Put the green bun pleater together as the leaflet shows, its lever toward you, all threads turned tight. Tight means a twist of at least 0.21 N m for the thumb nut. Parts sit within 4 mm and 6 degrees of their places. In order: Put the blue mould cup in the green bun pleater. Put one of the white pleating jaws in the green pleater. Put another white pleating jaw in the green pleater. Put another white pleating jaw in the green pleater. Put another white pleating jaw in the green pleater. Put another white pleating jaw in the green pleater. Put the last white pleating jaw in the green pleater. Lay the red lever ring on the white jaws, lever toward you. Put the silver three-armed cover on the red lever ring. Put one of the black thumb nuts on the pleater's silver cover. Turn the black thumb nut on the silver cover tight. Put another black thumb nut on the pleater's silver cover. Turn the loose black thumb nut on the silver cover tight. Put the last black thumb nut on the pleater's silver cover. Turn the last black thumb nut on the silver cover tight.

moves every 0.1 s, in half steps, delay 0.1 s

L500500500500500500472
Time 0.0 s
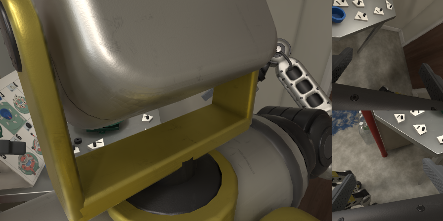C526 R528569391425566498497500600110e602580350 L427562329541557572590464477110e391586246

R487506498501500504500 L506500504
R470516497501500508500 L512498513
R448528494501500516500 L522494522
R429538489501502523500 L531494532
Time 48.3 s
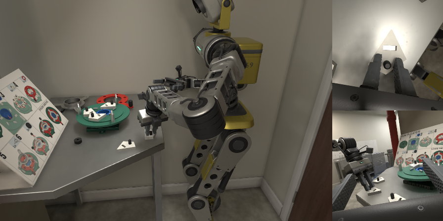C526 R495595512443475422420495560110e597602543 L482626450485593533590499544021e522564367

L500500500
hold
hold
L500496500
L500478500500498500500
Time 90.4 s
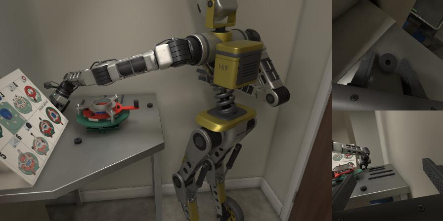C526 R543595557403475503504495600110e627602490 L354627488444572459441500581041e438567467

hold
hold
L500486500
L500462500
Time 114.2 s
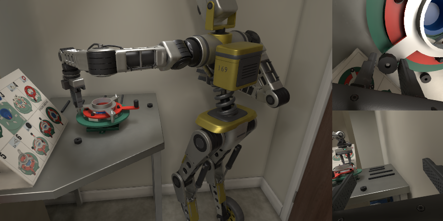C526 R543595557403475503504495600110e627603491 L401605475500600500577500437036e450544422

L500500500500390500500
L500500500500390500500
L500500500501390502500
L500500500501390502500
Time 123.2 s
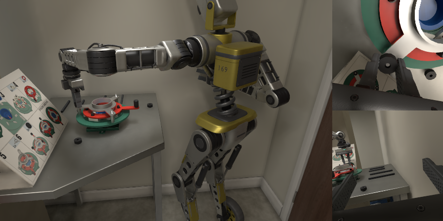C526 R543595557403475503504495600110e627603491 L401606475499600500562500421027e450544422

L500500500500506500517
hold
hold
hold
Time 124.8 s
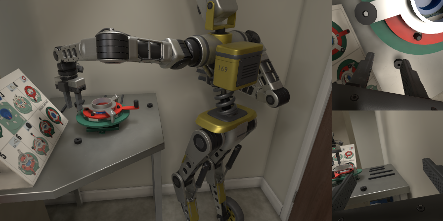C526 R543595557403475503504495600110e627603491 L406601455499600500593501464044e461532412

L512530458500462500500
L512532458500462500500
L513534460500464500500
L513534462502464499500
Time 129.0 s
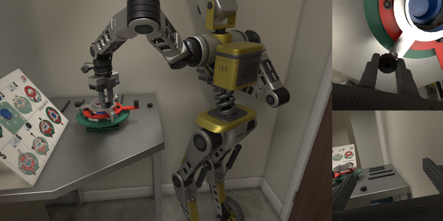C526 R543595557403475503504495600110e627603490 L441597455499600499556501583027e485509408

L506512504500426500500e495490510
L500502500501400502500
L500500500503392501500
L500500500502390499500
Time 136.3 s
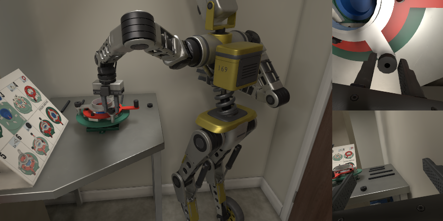C526 R543595557403475503504495600110e627603491 L443605457500600500600500499036e481519404

L500500500500392500500e499490504
L500502500500390500500
L500502500500390500500
L500500500500392500500
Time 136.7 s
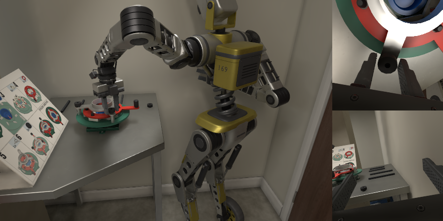C526 R543595557403475503504495600110e627603491 L443605457500600500568500573036e481517405

L500498500500392500500e500490506
L500500500500392500500
L500500500500392500500
L500500500500392500500
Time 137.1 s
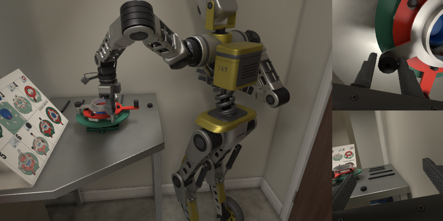C526 R543595557403475503504495600110e627603491 L443605457500600500483500599036e481512408

L500500500500392500500
L500500500500392500500e497486511
L500500500499392498500
L500500500500392500500
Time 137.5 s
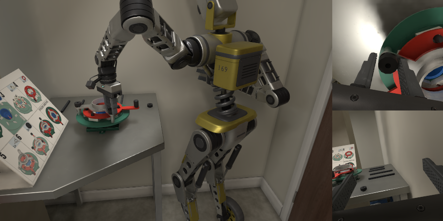C526 R543595557403475503504495600110e627603491 L443605457500600500422500563036e481509410

L500500500500392500500
L500500500500392500500
L500500500500400500500e499484515
L500500500500438500500
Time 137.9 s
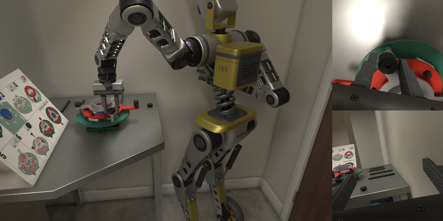C526 R543595557403475503504495600110e627603491 L443605457500600500401500487036e480505414

L500500500502478499500
L500500500
hold
L500500500500508500464
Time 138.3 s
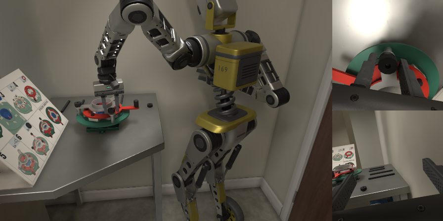C526 R543595557403475503504495600110e627603491 L443605457500600501405500469036e480504415

L500500500498546501500
L500500500500586500500
L501500502500606500500
L501500502500608500500
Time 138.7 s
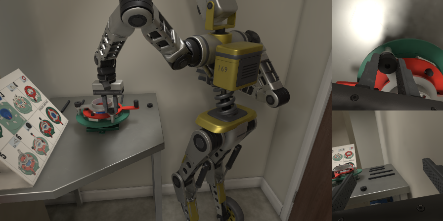C526 R543595557403475503504495600110e627603491 L443605457500600500401500512028e480506413

L503500501500608500500
L503500501501610502500e505522482
L503500501500610500500
L503500501500608500500
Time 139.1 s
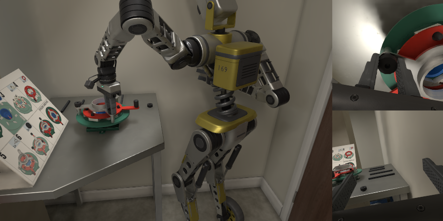C526 R543595557403476503504495600110e627603491 L443605457500600500442500581028e480510410

L502500499502608499500
L502500499502608499500e506520486
L502500499500608500500
L502500499500610500500
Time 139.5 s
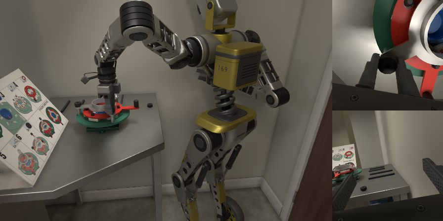C526 R543595557403475503504495600110e627603491 L443605457500600500520500598028e481514407

L502500499500610500500
L502500499500608500500
L502500499502608499500e505518490
L502500499502608499500
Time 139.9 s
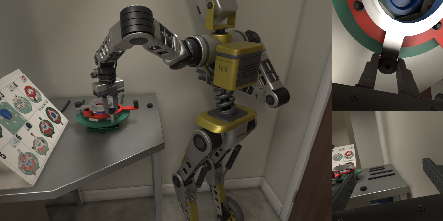C526 R543595557403475503504495600110e627604491 L443605457500600500590500543028e481518405

L502500499500608500500
L501500497500608500500
L501500497500610500500
L501500497500610500500e500516494
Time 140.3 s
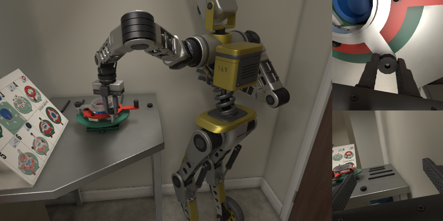C526 R543595557403475503504495600110e627604491 L443605457500600501596500473028e482519404

L501500497500608500500
L499500498500608500500
L499500498500608500500
L500500500500608500500
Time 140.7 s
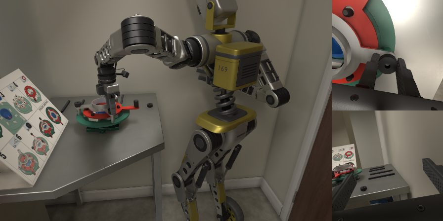C526 R543595557403475503504495600110e627603491 L443605457500600500545500411028e482522402

L500500500501608502500e504514492
L500500500501608502500
L500500500500610500500
L500500500500602500500
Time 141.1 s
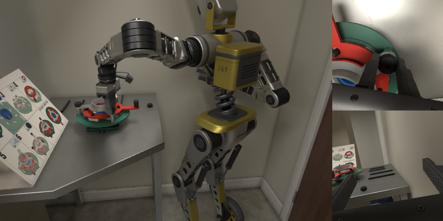C526 R543595557403475503504495600110e627603491 L443605457500600500466500406028e482524401

L500500500500562500500
L500500500500522500500
hold
hold
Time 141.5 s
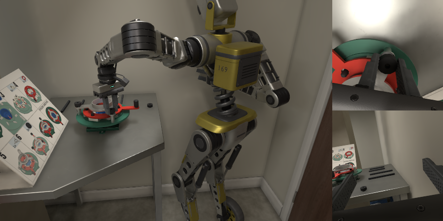C526 R543595557403475503504495600110e627603491 L443605457500600500433500426028e482525401

L500500500500454500510
L500500500500408500508e500498500
L500500500500392500500
L500500500500392500500
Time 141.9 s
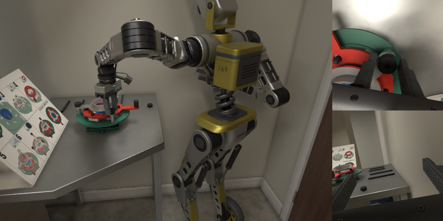C526 R543595557403475503504495600110e627603491 L443605457500600500471500404036e482524401

L500500500500392500500
L500500500500392500500e501494502
L500500500500392500500
L500500500500392500500
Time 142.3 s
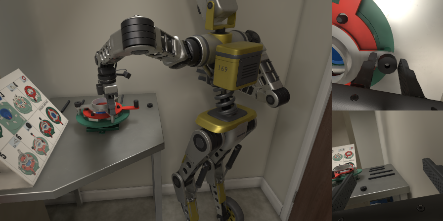C526 R543595557403475503504495600110e627603491 L443605457500600500559500419036e481522402

L500500500500390500500
L500500500500390500500
L500500500500392500500e499494504
L500500500500392500500
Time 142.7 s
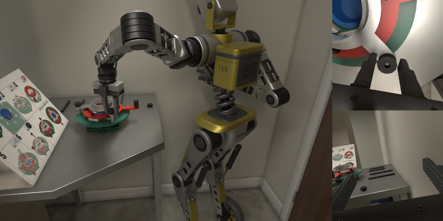C526 R543595557403475503504495600110e627603491 L443605457500600500598500478036e481520404

L500500500500392500500
L500500500500392500500
L500500500500392500500e499490504
L500500500500390500500
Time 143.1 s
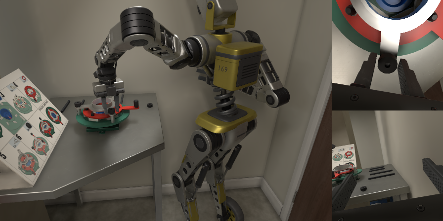C526 R543595557403475503504495600110e627603491 L443605457500600500583500556036e481517405

L500500500500390500500
L500500500500392500500
L500500500500392500500e500488506
L500500500500392500500
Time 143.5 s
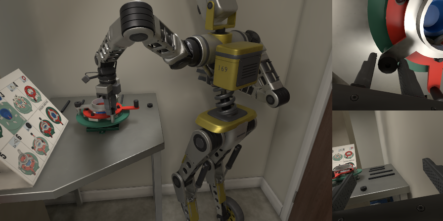C526 R543595557403475503504495600110e627603491 L443605457500600500514500599036e481514407

L500500500500392500500
L501500502500392500500
L500500500500392500500e499486511
L500500500500392500500
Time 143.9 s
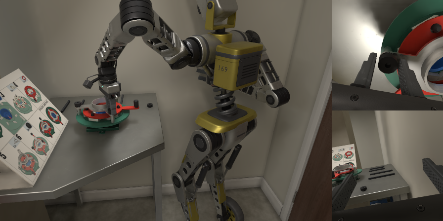C526 R543595557403475503504495600110e627603491 L443605457500600500437500578036e480511409

L500500500500390500500
L500500500499390498500
L500500500500392500500e496482514
L500500500500400500500
